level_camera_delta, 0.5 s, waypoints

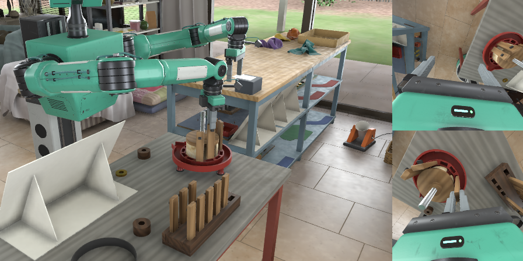R 65 555 1289, 0 100 0, 37 0 -93, 11. L 172 465 1615, 0 100 -1, -44 -1 -90, 110. Base. Camera 768, 1 41 91, 100 -2 0

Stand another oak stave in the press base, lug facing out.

R500513505500499500489 L500500500 B500500500
